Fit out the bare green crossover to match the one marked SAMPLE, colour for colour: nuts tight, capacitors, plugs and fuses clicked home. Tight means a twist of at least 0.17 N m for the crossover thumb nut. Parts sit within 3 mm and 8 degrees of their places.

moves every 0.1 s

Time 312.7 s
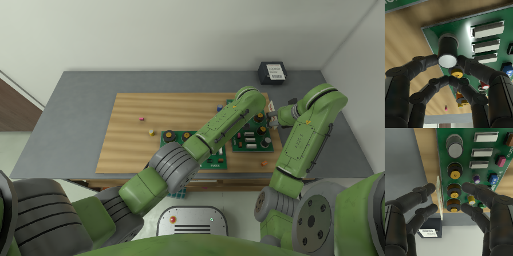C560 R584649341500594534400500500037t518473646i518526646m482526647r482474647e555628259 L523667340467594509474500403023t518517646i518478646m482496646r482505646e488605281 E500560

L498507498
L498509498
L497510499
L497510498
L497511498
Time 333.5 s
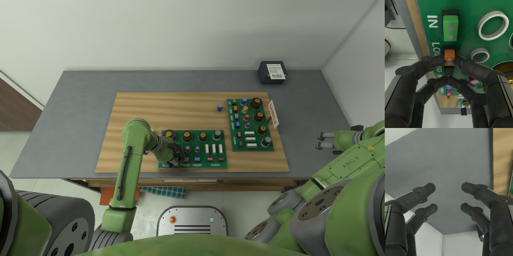C560 R628650316512594532406500534037t518473646i518526646m482526647r482474647e565627257 L485672312544590501501499600007t518512645i518489646m482494645r482503645e448627236 E500560

L500507498499500500500
L499504499
L499501499
L499500500
L499499500
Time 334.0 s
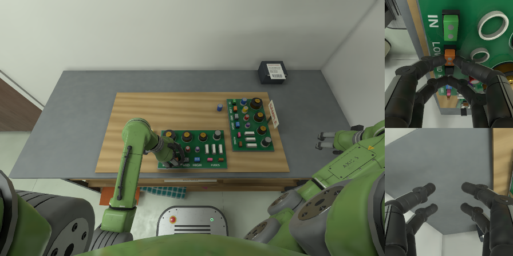C560 R628650316512594532406500534037t518473646i518526646m482526647r482474647e565627256 L485671311543590500501500600007t518512645i518489646m482494645r482503645e448627236 E500560

L499499499
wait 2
L499501499t500484492i500524487m500523487r500477486
L499502499t500501500i500501500m500501500r500499500
Li500499500m500499500r500501500
Lt500501500i500499500m500499500r500501500
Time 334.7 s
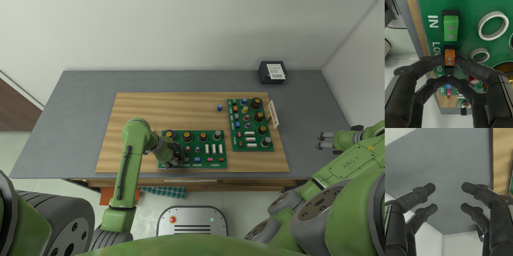C560 R628650316512594532406500534037t518473646i518526646m482526647r482474647e565627256 L485672311544590500501500600012t518514646i518487646m482492646r482505646e448627236 E500560

Lt500501500i500499500m500499499r500501499
Lt500502500i500498500m500498500r500502500
Lt500509500i500492500m500489500r500511500
Lt500509501i500492500r500514501
R499499500t500498500i500502500m500502500r500498500 L500499500t500502500i500498500m500494500r500508500
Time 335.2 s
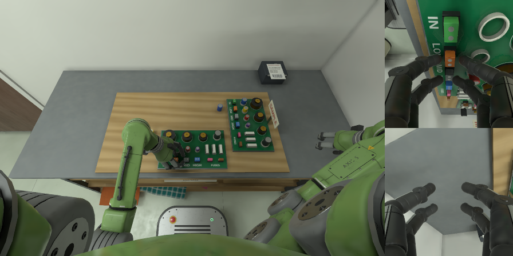C560 R628650316512594532406500534037t518473646i518526646m482526647r482474647e565627256 L485672311544590500501500600027t518523646i518480646m482483646r482516646e448627236 E500560

R492496505 L500490500t500503500i500496500m500493500r500509500
R482493512500501500500 L499480500t500506500i500493500m500491500r500510500
R471493520501502500500 L493478514500500501500t500506500
R461494527501503500500 L486480533t500502500
R457496530501503500500 L477486542500501502500
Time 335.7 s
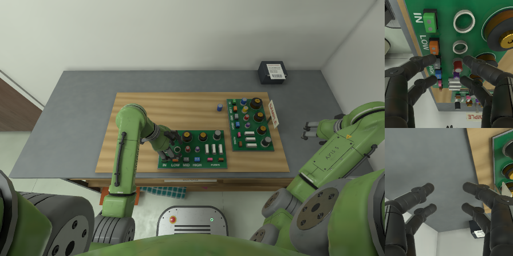C560 R614647327514594532407500537041t518471647i518528646m482528647r482472647e561627258 L481663321543590500501500600038t518527646i518474646m482474646r482526646e449624244 E500560

R457498531502502500500 L470493543500501504500
R458500529502502500500 L467498541500500504500
R458500528502502500500 L465500539501500504500
R459500528502502500500 L464503534501500504500
R458500529502502500500e493497509 L466506529501500504500
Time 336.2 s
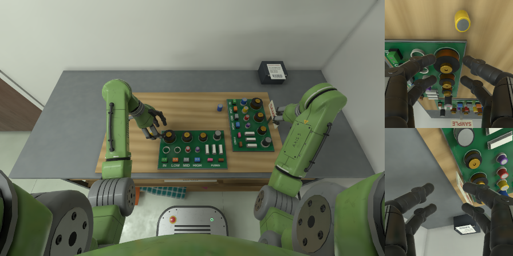C560 R591648343516593534409500542041t518471647i518528646m482528647r482472647e556630260 L463663342537593499502500600038t518527646i518473646m482473646r482527647e448621266 E500560

R457501531502502500500e492498513 L474510518501500503500e496498514
R456503531502503500500 L482513506501500502500
R454505531502503500500 L491510499501500502500
R453504533502502500500 Le499508501
R453506533502502500500
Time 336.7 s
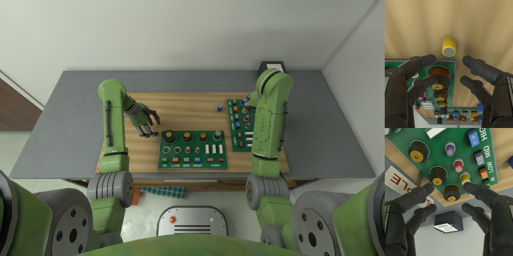C560 R566650361519592535411500546041t518471647i518528646m482528647r482472647e551629270 L456667345534594499503500600038t518527646i518473646m482473646r482527647e446622270 E500560

R453509534502503500500 L500500499
R453512534502503500500
R453513533502502500500
R458517529502502500500
R464521525502502500500 L500499499
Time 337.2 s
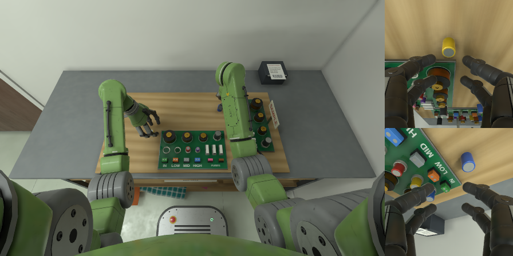C560 R542658379523591536414501552041t518471647i518528646m482528647r482472647e542627283 L457667345534594500503500600038t518527646i518473646m482473646r482527647e446622269 E500560

R475523517
R486521509
R495514503
R501505500501500500500
hold
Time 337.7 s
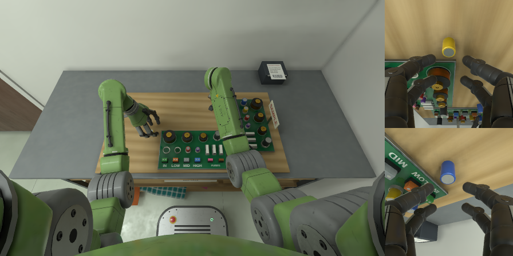C560 R536666383523590537415501552041t518471647i518528646m482528647r482472647e539627287 L456667345534594500503500600038t518527646i518473646m482473646r482527647e446622270 E500560

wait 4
L501499499
R501499499
hold
hold
L500507499i500501500r500499500
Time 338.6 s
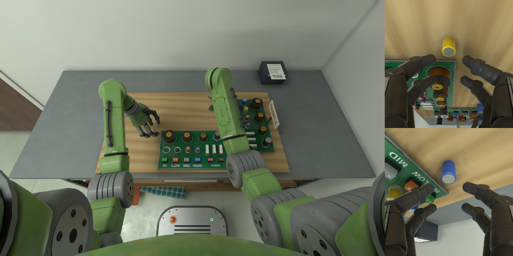C560 R536666383523590537415500552041t518471647i518528646m482528647r482472647e539627286 L457668345534594500503499600038t518527646i518473646m482473646r482527647e446622270 E500560

L500513499t500496500i500505500m500504500r500495500
L500512499
L500508499i500505500r500495500
Lt500496500i500505500m500504500r500495500
Li500504500r500495500
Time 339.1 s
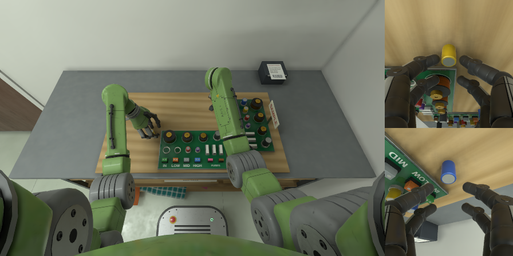C560 R536666383523590537415500552041t518471647i518528646m482528647r482472647e539627286 L457673345534594499503500600026t518521646i518480646m482478646r482520647e446624269 E500560

Lt500496500i500504500m500504500r500495500
Lt500496500i500505500m500504500r500495500
Lr500495500
Lt500499501i500500501m500504501r500495500
Lt500502501i500499500m500504501r500495500
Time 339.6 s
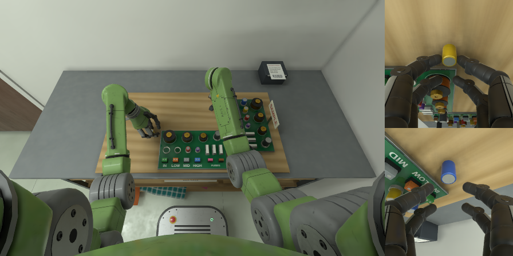C560 R536666383523590537415500552041t518471647i518528646m482528647r482472647e539627286 L457673345534594500503500600020t518518647i518482647m482483647r482513647e446624269 E500560

Lm500504500r500495500
Lt500501500m500506500r500495500
Lm500506500r500495500
Lm500505500r500495500
Lm500506500r500496500
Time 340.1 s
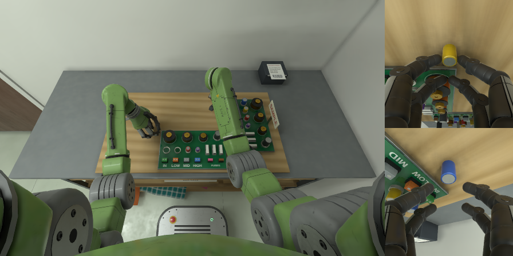C560 R536666383523590537415500552041t518471647i518528646m482528647r482472647e539627286 L457673345534594499503500600022t518520647i518482647m482490647r482506647e446624269 E500560

Lm500506500
Lt500496499i500504499m500504499r500496499
L501497499t500483493i500523490m500521488r500478487
L501491499t500496500i500504500m500503499r500498499
L503482497500498500500t500491497i500514495m500516493r500485493
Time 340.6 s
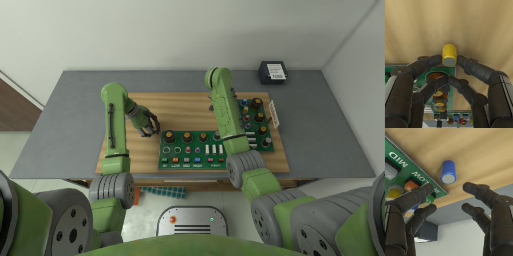C560 R536666383523590537415500552041t518471647i518528646m482528647r482472647e539627286 L457670345534594500502499600018t518517647i518483647m482493647r482505647e446624269 E500560

L509474493500491500500t500479490i500530484m500532480r500470480
R501499498 L522471486500479500500t500468481i500544470m500544465r500457465e507496477
L532474480499468500500e510500465
L537483476499463499500r500457465e509502459
L537493476500463499500e505504459
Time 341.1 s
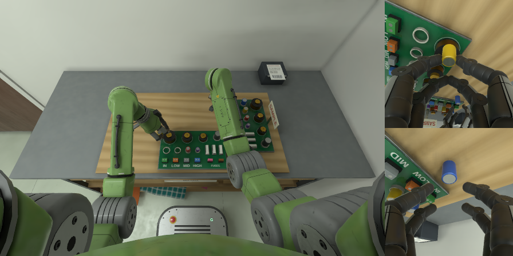C560 R536667383523590537415500552041t518471647i518528646m482528647r482472647e539627286 L471659336530594516453499588015t518515646i518485646m482495646r482504646e450623255 E500560

L533501478500466499500e501504464
L529505481500470499500e497503472
Re500499501 L524510483500474499500e495504479
L519514486500479499500
L514517490500485500500
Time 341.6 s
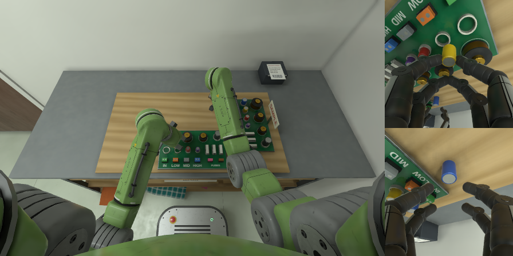C560 R537666383523590537415500552041t518471647i518528646m482528647r482472647e539627287 L484663328518594529416499555015t518515646i518485646m482495646r482504646e448624240 E500560

L508517493500491500500
L503510496
hold
hold
L500502499
L500505499
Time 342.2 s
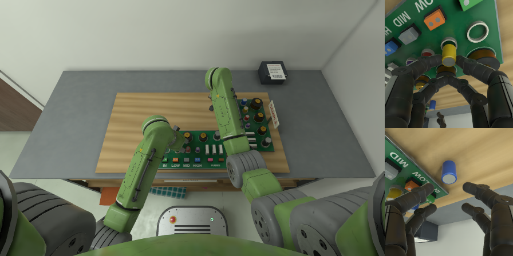C560 R537666383523590537415500552041t518471647i518528646m482528647r482472647e539627286 L485667327517594530414499550015t518515646i518485646m482495646r482504646e447626238 E500560

L500506499
L500506499
L500508499
L500510499
L500512499499500500500
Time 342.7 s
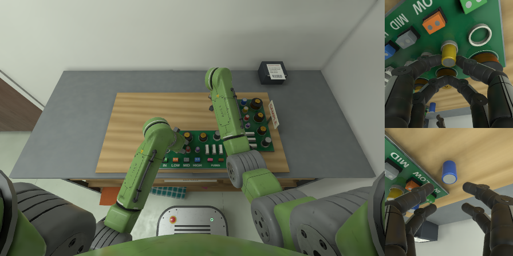C560 R537666383523590537415500552041t518471647i518528646m482528647r482472647e539627287 L485670327517594530414499550015t518515645i518484646m482495646r482504646e447626238 E500560

L500513499t500471484
hold
hold
L500505499
L500502499
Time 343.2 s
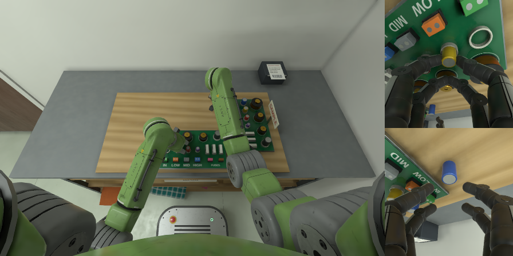C560 R537666383523590537415500552041t518471647i518528646m482528647r482472647e539627287 L485671327517594529414500550015t518515645i518485646m482495646r482504646e447626239 E500560

L500499499t500470483
L500498499
L500498499
hold
L501498499
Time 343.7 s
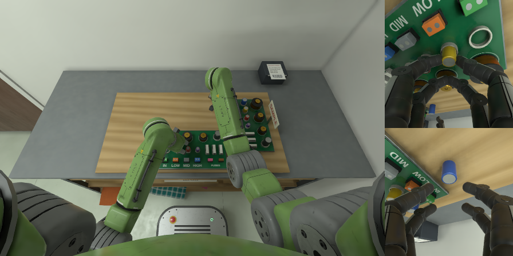C560 R537666383523590537415500552041t518471647i518528646m482528647r482472647e539627286 L485670326517594529414500550015t518515645i518485646m482495646r482504646e447626238 E500560

hold
R500501499t500503500i500497500m500496500r500503500 Lt500476488i500534480m500534476r500466476
R500507499t500505500i500495500m500494500r500505500 L500500499t500492497i500513495m500513494r500487494
R499512498r500505500 L500501499t500501500i500500501m500499500r500501500
R499512498t500505500i500495500m500494500r500505500 L500502499t500501500i500499500
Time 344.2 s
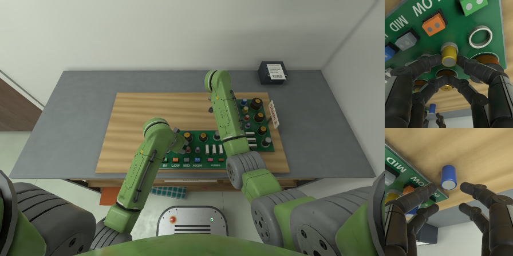C560 R536670383523590537415500552032t518476646i518524646m482523647r482476647e539628286 L485671327517594530414500550018t518517646i518483647m482493647r482506647e447626238 E500560

R500509499t500505500i500495500m500494500r500505500 Lt500501500i500499500m500499500r500501500
Rt500505500i500495500m500494500r500505500 Lt500502499i500498499m500499499r500501499
Rt500505500i500495500m500494500r500505500 Lt500506500i500495500m500494500r500506500
Rt500505500i500495500m500494500r500505500 Lt500512501i500489500m500484500r500516500
Rt500499500i500500499m500494500r500505500 Lt500509501i500491500m500484500r500517500
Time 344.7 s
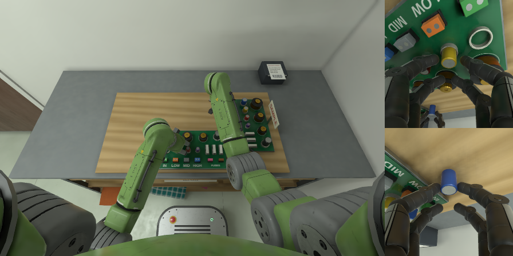C560 R536671383523590537415500552022t518482647i518520647m482514647r482483647e539628286 L485671326517594529414500550035t518526646i518475646m482484647r482515647e447626237 E500560

Rt500499500i500500499m500494500r500505500 Lt500504501i500496500
Rm500494500r500505500 Lt500498500i500501500
Rm500494500r500505500 Lt500497500
Ri500501501m500494500r500505500
Rr500505500
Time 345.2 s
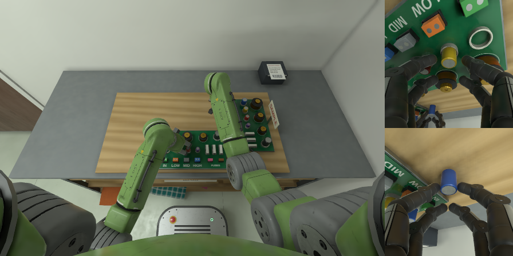C560 R536671383523590537415500552025t518480647i518521647m482506647r482490647e539628286 L485671326517594529414500550035t518526646i518475646m482475647r482525646e447626237 E500560

Rr500505500
Rt500502500i500498500m500497499r500501500
Rt500514494i500480492m500480489r500518490
Rt500503499i500496499m500498499r500504499
Rt500508497i500489496m500488494r500512495
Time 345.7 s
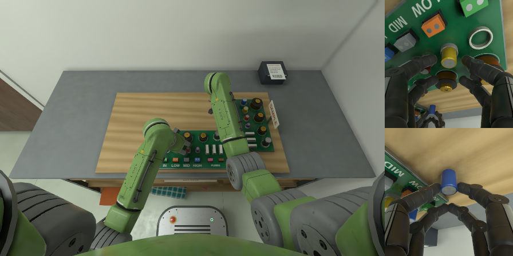C560 R536671383523590537415500552021t518482646i518519647m482505647r482492647e539628286 L485671326517594529414500550035t518525646i518475646m482475647r482525646e447626237 E500560

R500498499t500520492i500472487m500472483r500528484 L501490501
R500495499t500531483i500457474m500459467r500541468 L501477503
R497488496t500532482i500456471m500457464r500542466 L493470516500498500500
R492479492i500456471r500542466 L482469533500495500500
R480477481m500458465r500542467 L467473538500493500500
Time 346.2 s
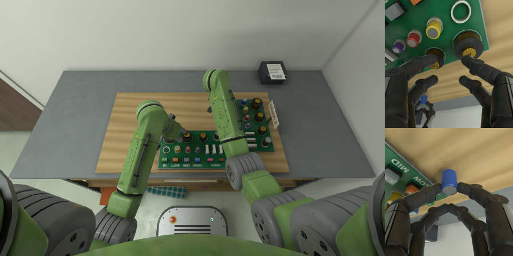C560 R533665381523590537415500552018t519485646i518518646m482503646r482494646e538628285 L480658337516594530411500546035t518525646i518475646m482475647r482525646e450623245 E500560

R465479468 L453480532500491500500
R456483460 L443485524501490501500
R452487457500499500500 L438488518501490501500
R452492456 L437491514500490501500
R453495457 L437493511500490501500
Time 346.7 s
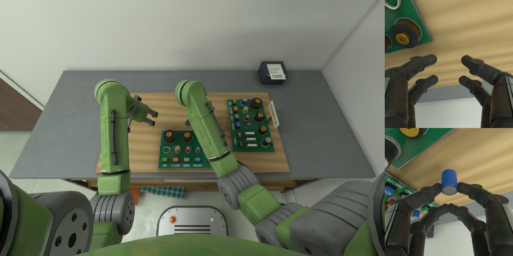C560 R510658359522590538414500551018t519485646i518518646m482503646r482494646e533629274 L448651349511594532405501530035t518525646i518475646m482475647r482525646e449620256 E500560

R453497458499500500500 L436495508501490501500
R453499458 L436496505501490501500
R453501456 L436497501500489501500
R453503456 L436498497500489501500
R455506458499499500500 L440499491500489501500
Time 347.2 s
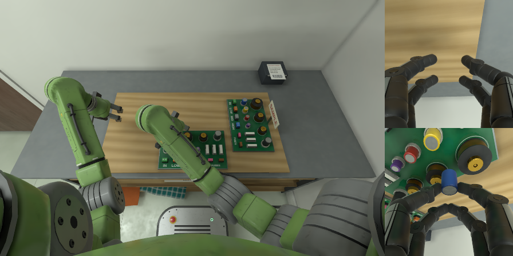C560 R484658336523590538414500551018t519485646i518518646m482503646r482494646e526629265 L413650350505594534401501511035t518525646i518475646m482475647r482525646e442618263 E500560

R459508462 L446500484500489501500
R471513473 L464500479500492502500
R486518485 L487501476500495502500
R496515493 L499501482500497501500
L502500492
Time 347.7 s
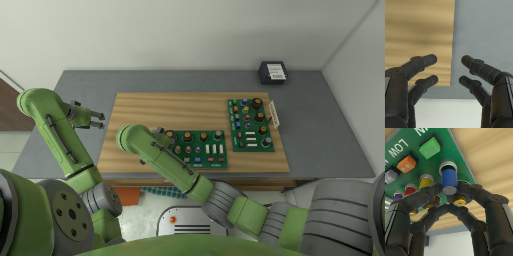C560 R473666326523590538414501550018t519485646i518518646m482503646r482494646e521630262 L400650341500594534400500500035t518525646i518475646m482475647r482525646e440618260 E500560

hold
hold
hold
hold
R502502499
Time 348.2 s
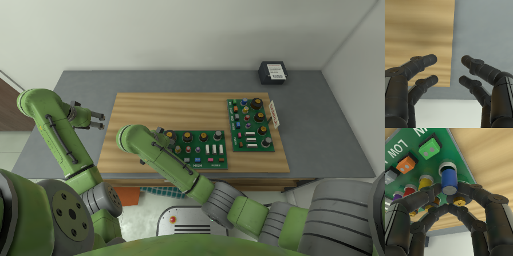C560 R473666326522590538413501550018t519485646i518518646m482503646r482494646e521630262 L400651341500594534400500500035t518525646i518475646m482475647r482525646e440618260 E500560

R503504498
R502505499
R501506499
R501508499
R502508499
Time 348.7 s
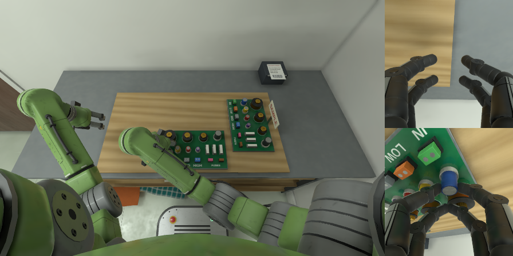C560 R473669326522590538413500550018t518485646i518518646m482503646r482494646e522632262 L400650341500594534400500500035t518525646i518475646m482475647r482525646e440618260 E500560

R503508499
R503510499
R503510500
R503508500
R502505499
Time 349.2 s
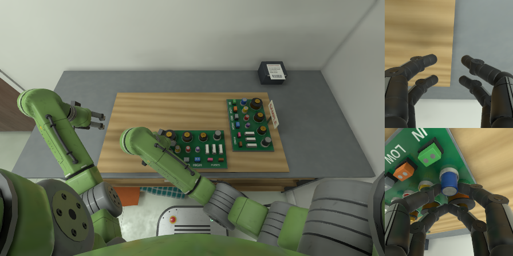C560 R473670327521590538413500550017t518485645i518518646m482503646r482494646e522632263 L400650341500594534400500500035t518525646i518475646m482475647r482525646e440618260 E500560

R501502499
R501499499
R500497499 L501499499
hold
hold
